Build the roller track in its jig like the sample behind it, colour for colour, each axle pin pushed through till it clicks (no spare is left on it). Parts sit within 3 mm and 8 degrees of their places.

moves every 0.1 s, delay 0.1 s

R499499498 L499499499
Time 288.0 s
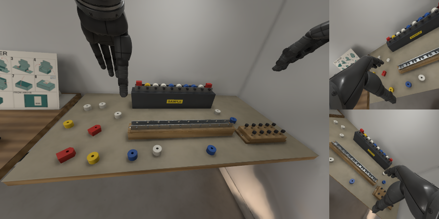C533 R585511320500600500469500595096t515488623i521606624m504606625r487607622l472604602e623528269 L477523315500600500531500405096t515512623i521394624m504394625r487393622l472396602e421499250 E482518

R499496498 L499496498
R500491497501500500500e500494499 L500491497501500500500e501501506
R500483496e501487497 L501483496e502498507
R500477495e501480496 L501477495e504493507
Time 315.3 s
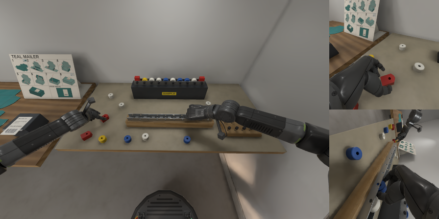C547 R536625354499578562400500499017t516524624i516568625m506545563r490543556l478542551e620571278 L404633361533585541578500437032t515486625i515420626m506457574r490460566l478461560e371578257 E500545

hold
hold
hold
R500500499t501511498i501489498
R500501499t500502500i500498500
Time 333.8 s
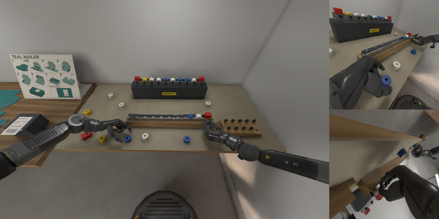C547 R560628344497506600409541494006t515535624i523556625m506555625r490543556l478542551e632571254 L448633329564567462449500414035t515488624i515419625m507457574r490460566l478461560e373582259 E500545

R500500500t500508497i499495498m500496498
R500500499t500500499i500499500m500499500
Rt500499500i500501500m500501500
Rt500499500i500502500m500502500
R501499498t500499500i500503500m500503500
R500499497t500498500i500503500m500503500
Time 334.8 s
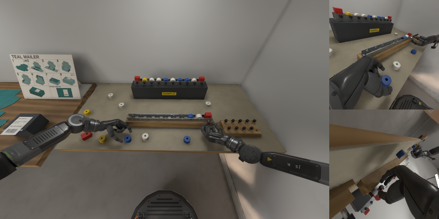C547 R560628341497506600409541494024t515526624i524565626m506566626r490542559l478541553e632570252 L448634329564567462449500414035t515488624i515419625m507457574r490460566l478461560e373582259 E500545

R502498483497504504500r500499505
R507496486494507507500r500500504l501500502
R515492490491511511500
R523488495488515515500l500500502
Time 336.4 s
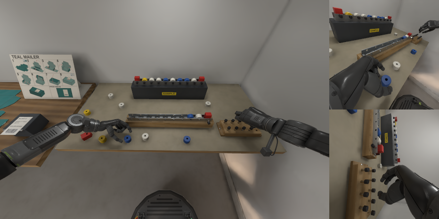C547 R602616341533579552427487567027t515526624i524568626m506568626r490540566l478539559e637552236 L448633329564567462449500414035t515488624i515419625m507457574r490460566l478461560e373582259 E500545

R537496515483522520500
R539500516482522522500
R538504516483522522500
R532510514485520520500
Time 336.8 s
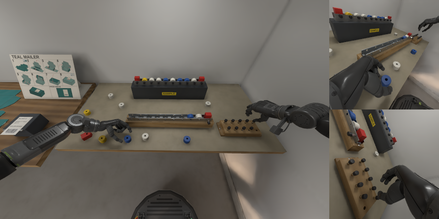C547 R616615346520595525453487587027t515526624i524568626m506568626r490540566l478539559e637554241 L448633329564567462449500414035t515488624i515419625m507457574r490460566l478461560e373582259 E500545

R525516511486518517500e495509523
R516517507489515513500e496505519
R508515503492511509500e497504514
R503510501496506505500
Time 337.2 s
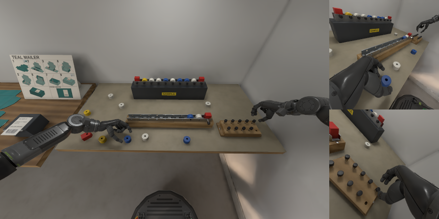C547 R626621350499600503478497597027t515526624i524568626m506568626r490540566l478539559e635558250 L448634329564567462449500414035t515488624i515419625m507457574r490460566l478461560e373582259 E500545

hold
hold
hold
hold
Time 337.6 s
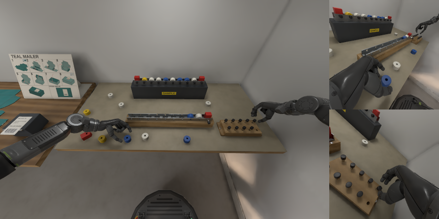C547 R627623350495600500483499599027t515526624i524568626m506568626r490540566l478539559e635558251 L448633328564567462449500414035t515488624i515419625m507457574r490460566l478461560e373581259 E500545

hold
R499499499
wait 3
R499505499499500500500t500504501i500494500m500495500 L500505499t500495500i500505500
R499510499 L500511498
R499512499t500505500i500494500m500494500 L500514498t500495500i500505500
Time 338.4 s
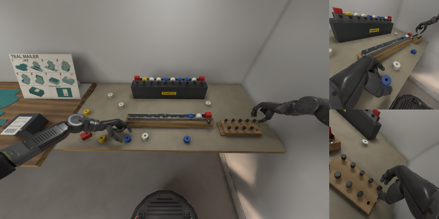C547 R626624350495600499483500599025t515526624i524566626m506567626r490540566l478539559e635558251 L448634328564567462449500414033t515487624i515420625m507457574r490460566l478461560e373582259 E500545

R500509500500501500500t500506500i500494500m500494500 L499513499501499501500t500496500i500505500
Rt500506500i500494500m500494500 L499509500t500496500i500505500
Rt500505500m500495500 L499505500500500500500t500496500i500505500
Rt500502499i500498499m500499499 L500502499t500496500i500505500
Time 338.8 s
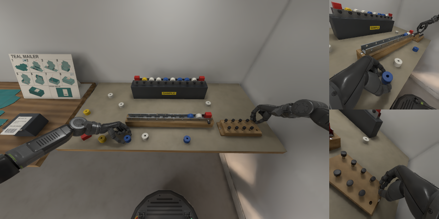C547 R626628350495600499484500599010t515533625i524558626m506559626r490540566l478539559e634559252 L448639328564567463450500414024t515481624i515427625m507457574r490460566l478461560e374584258 E500545

Rt501509497i499496498m500497498r500500499l501500499 Lt500496500i500505500
Rt501516494i498493497m500494496r500500497l501500497 Lt500496500i500503500
Rt502519493i498491497m500492496 Lt500494499i501506499m499500499
R499495499t502517494m500492496r500500497l501500497 L499497500t501487497i502513496m500500497r500500497l501500498
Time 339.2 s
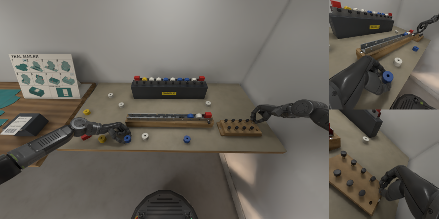C547 R626628350495600499484500599007t515535624i524557625m506557625r490540565l479539558e634559252 L448639328564567462449500414019t515478625i515431626m507457574r490460566l478461560e374584259 E500545

R499490499i498490496r500500497 L499494500t501482495i503519494
R500484500r500500497l500500498 L499488500m500500497r500500497l501500497
R500480500r500500497l500500498 L500483500501500500500t501481495i502518495m500500497r500500497
R499476500 L504479501504503502500m500500497r500500497l501500497
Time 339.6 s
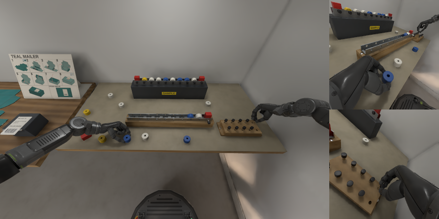C547 R626625350495600499484500599006t515536624i524556625m506557625r490540561l479540555e634558251 L448637328564567462449500414017t515477624i516433625m507457571r490460563l479461557e374583258 E500545

R498475499500499500500i498491497r500501497l500501498 L510478503508506505500t502481495m500500497r500500497
R494477497503496497500 L520476506512508507500e502490512
R489481495506492493500 L529476509515510508500m500500497r500499497l500500498e506492518
R479485491510488488500r499501499l500501499 L539475511518513510500e511495526
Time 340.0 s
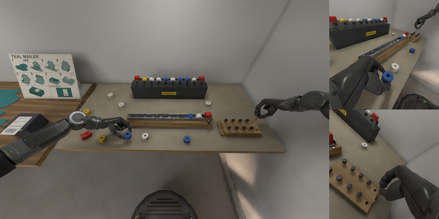C547 R626616350496600500482499598006t515536624i524556625m506557625r490541558l479540552e635556250 L452630329558574465444505418017t515476624i515432625m507457567r490460560l479461554e373580261 E500545

R469489487512484485500 L546477513521515511500m500500497l500499498e516499532
R461492483514481482500 L550478515523515512500
R455495481516479480500r500501499 L552480515523516513500m500499498r499499499l500499499
R452498480517478479500 L554482515523516513500
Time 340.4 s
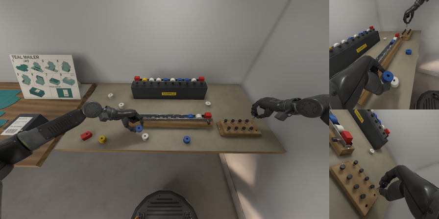C547 R616612346514598517462490592006t515536624i524556625m506557625r490541557l478541551e637553242 L468622335540589478428516433017t515476624i515432625m507457564r490459557l479460552e379579273 E500545

R451501479517477479500 L555484516524516513500
R452503481517477479500 L554486516524516513500m500499500r500499499l500499499
R452504482517477479500 L553488515523516513500e542492539
R453506482518477479500 L554491515523516513500e545491536
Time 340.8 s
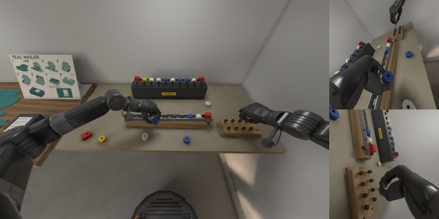C547 R598612339531584545433486572006t515536624i524556625m506557625r490542556l478541551e637552236 L489616343520598502412519457017t515476624i515432625m507455563r490458557l478459551e393579289 E500545

R453507483518477479500 L553493515523515512500e548491532
R454508485518477478500 L550496514522515512500
R453509486518477478500 L546499513521514511500
R454511488518477479500 L539503511518512509500
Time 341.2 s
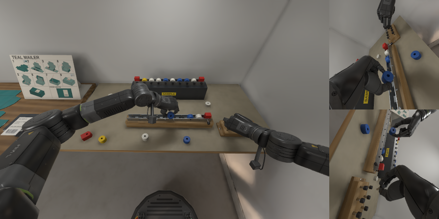C547 R579615333533560573411495545006t515536624i524556625m506557625r490542556l478541551e637555239 L510614350506596529402511482018t515476624i515432625m507455563r490458556l478459551e412576303 E500545

R455513490518477479500 L531506509515510507500
R457516493518477478500 L521509506511507506500
R459518497517478479500 L512511503508505504500
R465520503515480481500 L505508500505503502500
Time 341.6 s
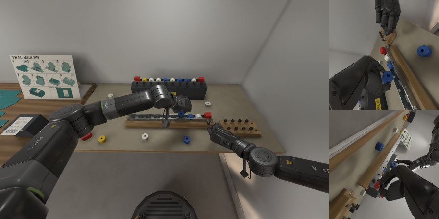C547 R561619330520531593402515517006t515536624i524556625m506557625r490542556l478541551e634564246 L523616355501588548400502498018t516476624i515432625m507455563r490458556l478459551e425575307 E500545

R472521508514482483500
R483518511511486486500
R492514511508490490500 Lt500482495r500499500
R498507507504494495500
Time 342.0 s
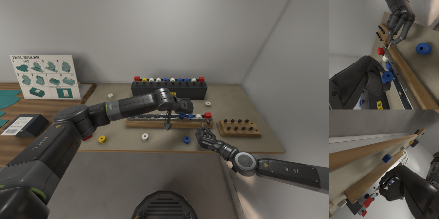C547 R549627333501509600407536498006t515536624i524556625m506557625r490542556l478541551e631573254 L524618355500586552400500501018t516476624i515432625m507455563r490458556l478459551e426576307 E500545

hold
hold
hold
R499498500
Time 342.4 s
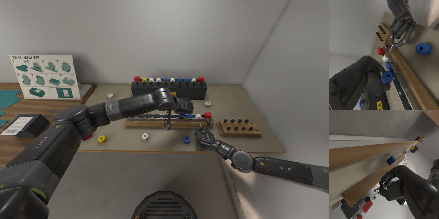C547 R549629335496506600409540494006t515536624i524556625m506557625r490542556l478541551e630575255 L524618355500586552400500501018t515476624i515432625m507455563r490457556l478459551e426576307 E500545

hold
L498498499
hold
L498498499
R499499499
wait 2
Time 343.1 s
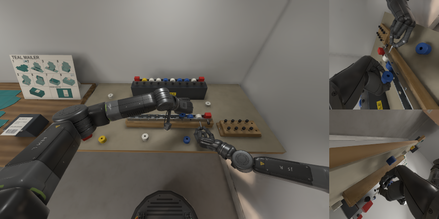C547 R549629335496506600409540494006t515536624i524556625m506557625r490542556l478541551e630575255 L524618355500586552400500501018t515476624i515432625m507455563r490457556l478459551e426576307 E500545

R499499500 L499500499
R499499502 L499502498499499501500
R498499504 L499504499500498501500
R499499505 L500505500
R499499506 L500505500503499500500
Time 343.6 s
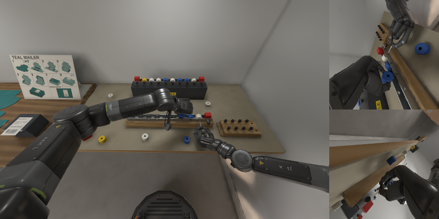C547 R548629336496506600409540494006t515536624i524556625m506557625r490542556l478541551e630575255 L524619355499586551400499499018t515476624i515432625m507455563r490457556l478459551e426576307 E500545

R499498505 L499505499505500500500
R498498505 L499505497507500500500
R499499504e499498505 L498506497507500500500
R499499504 L499505496507500499500
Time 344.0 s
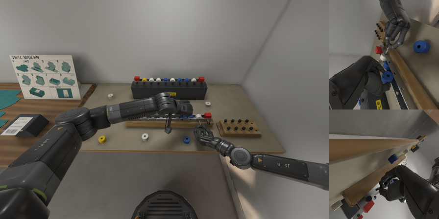C547 R548629338496506600409540494006t515536624i524556625m506557625r490542556l478541551e629575256 L524621355498583556400499499018t515476624i515432625m507455563r490457556l478459551e426579306 E500545

R500499504 L499506496507500499500
R499499504 L500505497506500500500
R499498504 L500505497505500500500
R499499504 L500505498504500500500
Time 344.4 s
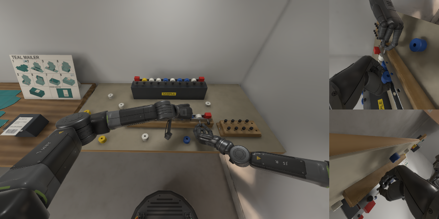C547 R548629340496506600409540494006t515536624i524556625m506557625r490542556l478541551e629575258 L524624354499578563400500499018t515476624i515432625m507455563r490457556l478459551e425583304 E500545

R499499504 L499505498503500500500
R499499505 L499504498
R499499505
R499499505 Lt503482496
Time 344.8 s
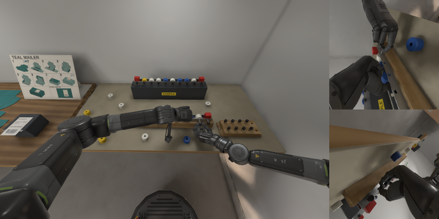C547 R548629342496506600409540494006t515536624i524556625m506557625r490542556l478541551e628575259 L524626354499575566400500498018t514476624i515432625m507455563r490457556l478459551e425585303 E500545

R499498506 L499499499
R499498506
R499499504
hold
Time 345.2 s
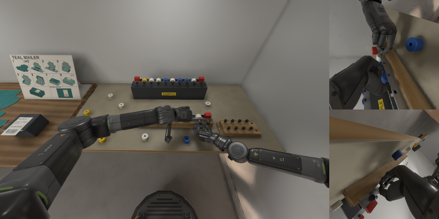C547 R548629344496506600409540494006t515536624i524556625m506557625r490542556l478541551e628576260 L524626354499575566400500499018t514476624i515432625m507455563r490457556l478459551e425585303 E500545

hold
R499499500t502511497i499494498m499495499 L499500499t502488497i502512497
R499499498t500503500i500498500m500499500 Lt500497500i500503500
Rt500499500i500501500m500501500 Lt500501500i500499500
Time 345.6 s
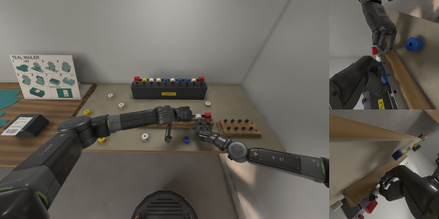C547 R548629344496506600409540494006t515536624i524556625m506557625r490542556l478541551e628576260 L524626354499575566400500499018t514477624i515432625m507455563r490457556l478459551e425585303 E500545

Rt500499499i500501499m500501499 Lt500501500i500499500
R500499498t500498499i499502499m500502499 L499496499t500501500i500498500e500495503
R499499496t500498500i499503500m500503500 L500491499t500502500i500497500
R499499492t500493500i500509500m500507500r500499502l500499502 L500485500t501506500i500492500m500501503r500501502l500501501
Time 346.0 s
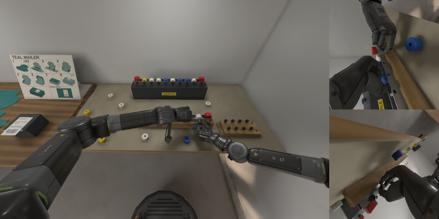C547 R549629344497506600409540494010t515533624i524558625m506559625r490542556l478541551e628576260 L524626354499575566400500499021t514479625i514431625m507455563r490457556l478459551e425585303 E500545

R499498487i500509500m500508500r500497503l500499504 L498481500500499499500t501509500i500489500m500501507r500502504l501502505
R499499483t500495500i500506500r500499506l500499503 L491480503499496496500m500502507r500501503l500501504
R499498482500501500500r500500504l501499505 L483481507498492491500m500500506r500501506l500501503
R502498482496503502500r500499503 L472485513497487487500t500501500m500500504l500500502
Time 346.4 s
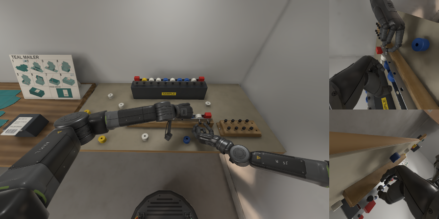C547 R548628339496506600409540494025t515527624i524568625m506567625r490540560l478540555e629575257 L523619354499575566400501497034t515487625i514420626m507456569r490459560l478460555e424582304 E500545

R505496483492506505500r500500502l501499504 L462489517496484484500m500500503r500501505
R515493485488510509500r500500502l500500502 L453492522495481481500r500500502l501500502
R523490488484513512500r500500502l500500501 L447495525494478478500r500500502
R533487493480516514500r500500502 L445497526494477477500l500500502
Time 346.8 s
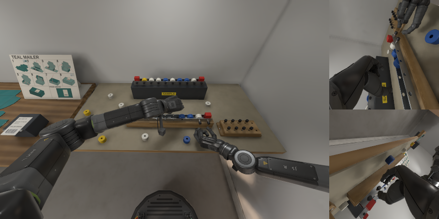C547 R551628333503516599406534498027t515526624i523568625m506568625r490540564l479539559e631572253 L510615360502579562405521476035t515488625i514419625m507457573r490460565l478461557e413586298 E500545

R537486497478517516500 L444499526494477477500l500500502
R540487500478518516500 L445500526495477478500
R538488502479517515500 L448502525495478479500e484515476
R534489503481515514500 L455502521496481482500e489512481
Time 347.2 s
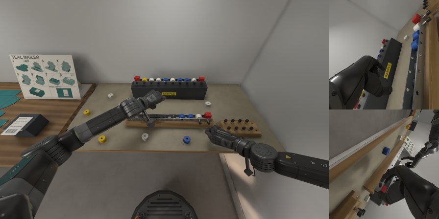C547 R567624331518545587402515513027t515526624i523568625m506568625r490540566l479539559e636560245 L489615371509582556428544446035t515488625i514419625m507457574r490460566l479461559e402595287 E500545

R528491503483513512500 L461502518496484485500e493511484
R526493503485512511500 L465502516496486486500
R525493504486511510500 L466502516497486486500
R526494505486511510500 L466503515497486487500
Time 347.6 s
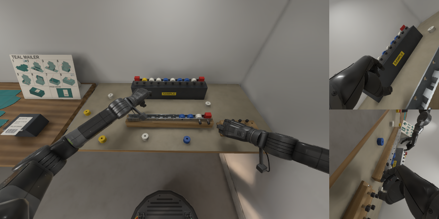C547 R579622332523567570404504528027t515526624i523568625m506568625r490540566l479539559e637554239 L473616378515583554455554429035t515488625i514419625m507457574r490460566l479461559e399599280 E500545

R525494505485511511500 L466503515497486487500
R527494505484512511500 L464503517496486486500
R532494506482514513500 L459505520495483483500
R538494508479517515500 L451506523495480480500
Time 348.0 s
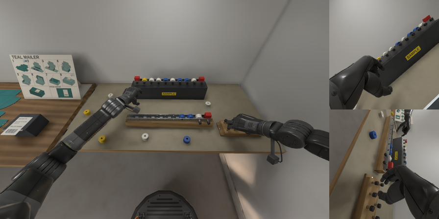C547 R590620333522583551410498543027t515526624i523568625m506568625r490540566l479539559e637552237 L459617385520582553480557420035t515488625i514419625m507457574r490460566l479461559e399603276 E500545

R541495510478518517500 L446507525495477478500
R541497511478518517500 L445508525494477477500
R539501510479516516500 L445509525494476477500e512504506
R533504509481514514500 L444510525494476477500e513501510
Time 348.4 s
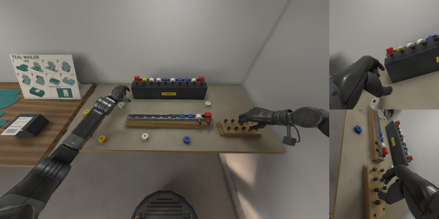C547 R606619336511597521423495564027t515526624i523568625m506568625r490540566l479539559e637553240 L440620394529579554520550416035t515488625i514419625m507457574r490460566l479461559e403607275 E500545

R522508506485511510500e497503520 L445510525494477478500
R514510504489509507500e497501516 L444511525494477477500
R506507501494505503500 L447512524494477478500
R501503500498502501500 L451514522495478480500
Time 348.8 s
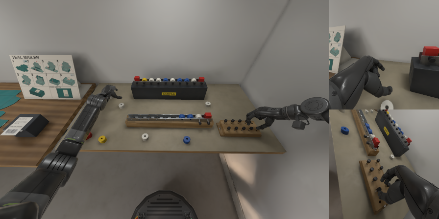C547 R615623338497600499435499576027t515526624i523568625m506568625r490540566l479539559e635555247 L418624405535574558559531425035t515488625i514419625m507457574r490460566l479461559e408606280 E500545

R499499499 L458513519495481483500
L466514515496485485500
L476513511497488489500
L484513506498491492500
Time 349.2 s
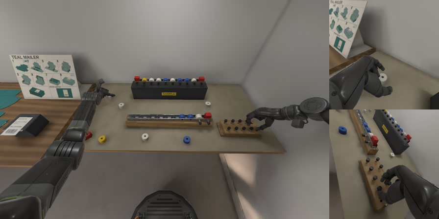C547 R616624338496600497436500577027t515526624i523568625m506568625r490540566l479539559e635555248 L401630413538569562581507442035t515488625i514419625m507457574r490460566l479461559e413599290 E500545

L492507503499494496500
hold
hold
L499499499500500500500
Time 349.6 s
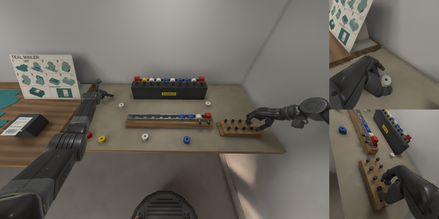C547 R616624338496600497436500577027t515526624i523568625m506568625r490540566l479539559e635555248 L397634415538567564586500449035t515488625i514419625m507457574r490460566l479461559e416595294 E500545

hold
hold
R500504499t500504500i500495500m500496500 L500505499t500495500i500505500
R500510499 L500511499
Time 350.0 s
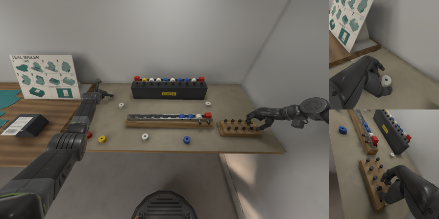C547 R616624338496600497436500577027t515526624i523568625m506568625r490540566l479539559e635555248 L397634415538567564586500449035t515488625i514419625m507457574r490460566l479461559e416595294 E500545

R500512499i500495500m500496500 L500514498i500505500
R499509499500501500500t500503500i500495500m500496500 L500512499t500496500i500506500
R499504499i500495500m500496500 L500509499t500496500i500506500
Rt500503501i500495500m500496501 L500504499t500496500i500506500
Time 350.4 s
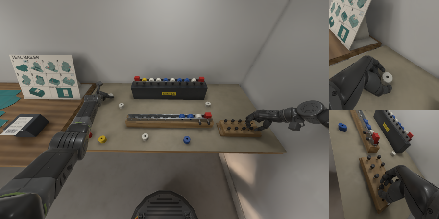C547 R616628338496600497436500577017t515530624i524562625m506563625r490540566l479539559e635556249 L397639414538567564586500449027t515483625i514425626m507457574r490460566l479461559e417594295 E500545

Rt500503501i500496500m500496501 Lt500495500i500506500
R499499499t500504500i500497500m500495500 L499500499t500495500i500506500
Rt500502499i500499499m500499499 Lt500499500i500502500
R499498499t501507498i499496499m500498499r500501499 Lt501493498i502508498r500500499
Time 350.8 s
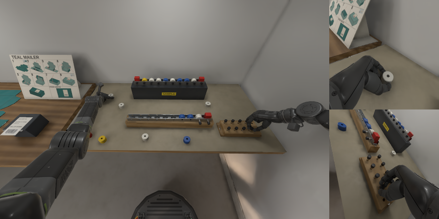C547 R616629338496600497437500578010t515533625i524557626m506558626r490540566l479539559e635556249 L398640414538567564586500449019t515478625i514431626m507457574r490460566l479461559e417594296 E500545

R499494499t501512496i499494498m500496498r500500497l501500497 Lt501486497i502515496m500500497r500500497l500500497
R499489499t501514495i499493497m500494497 Lt502480495i503519494l501500497
R499484499t501513496i499493497r500500497 L499496499t501481495m500500497r500500497
R499480499t502513496i498492497m500493497r500500497l501500498 L499493499t501480495i503519494m500500497r500500497l501499498
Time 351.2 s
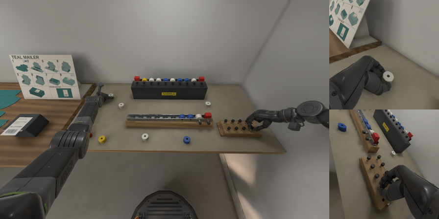C547 R616627338496600497437500578007t515535624i524556625m506558625r490540563l479539557e635555249 L398640414538567564586500449017t515477624i515433625m507457571r490460564l479461557e417594296 E500545

R499476499r500500497l500500498 L499487499m500500497r500500497l500500498
R498475499501499499500r500500497l500500498 L500483498500501500500m500500497r500500497l500500498
R493476497504496497500r500501497l500500498 L504480496501505503500t502480495m500500497r500500497l500500498
R486479495508493494500m499494497l500501498 L511479493502510507500
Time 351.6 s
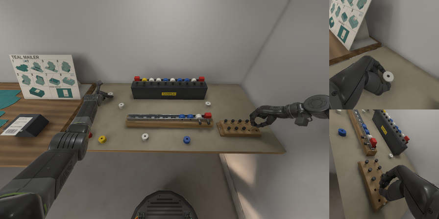C547 R616619338496600497437500577006t515535624i524556625m507557625r490540560l479539555e636554247 L398636414538567564586500449017t515477624i515433625m507457568r490460560l479460555e416595294 E500545

R474484491512490491500t502514495r500501498l500501498 L521480488504515512500m500500497r500499497l500499498
R463488489516487488500 L531479483505519515500
R452492486520484485500 L541480478506523518500e479517472
R447495485523482484500i498491497r499501499l500501499 L548481475506525521500t503480495m500499499r499499499l500499499e476511474
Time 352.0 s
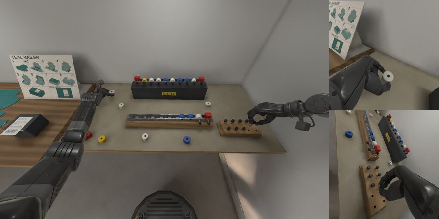C547 R608613336507599512427497568006t515535624i524556625m506557625r491541557l479540552e637552240 L405629410539570560574514435017t515477624i515433625m507457564r490459557l479459552e412602287 E500545

R445499485523482484500 L550484474506526521500
R447502487523482484500t502517494i498490496m500493496r499501499l500501499 L550485474506526520500
R451504489521483485500m500492497r500502499 L546487476506525519500m500499499r500498499
R455505490519484486500 L544490478505523518500
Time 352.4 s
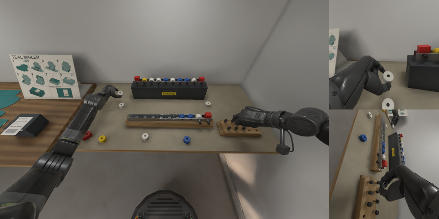C547 R588612332521587545412497548006t515535624i524556625m506557625r490542556l478541551e637551235 L425622401537577553541537417018t515477624i515433625m507456563r490458556l478458551e403604278 E500545

R459506491518486487500 L541490480505521516500
R460507493518486487500 L540490480505521516500
R460508494519485487500 L539491479505521516500
R458509495520484486500 L542492478505522517500
